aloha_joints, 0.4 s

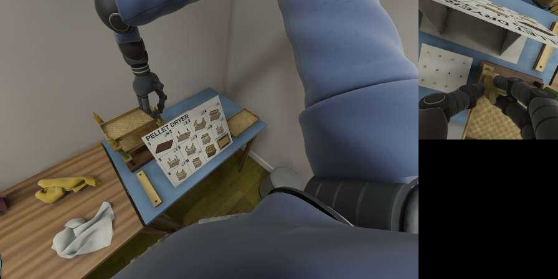R joints 118 16 -111 108 -70 25 53, 672 37 1044, -7 -1 -100, -61 79 4, 7, tips 0 -15 176, 15 17 178, -15 12 177. Torso joints 675. Base. Camera 127 -28 1482, 57 -20 -80, -33 -94 0
[2.057, 0.282, -1.945, 1.881, -1.216, 0.435, 0.920, 0.05, 0.000, -0.015, 0.176, 0.015, 0.017, 0.178, -0.015, 0.012, 0.177, 0.675, 0.000, 0.000, 0.000]

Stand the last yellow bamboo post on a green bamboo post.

[2.048, 0.282, -1.952, 1.883, -1.209, 0.424, 0.922, 0.00, 0.000, 0.003, 0.167, 0.015, -0.002, 0.171, -0.015, 0.000, 0.172, 0.674, 0.000, 0.000, 0.000]
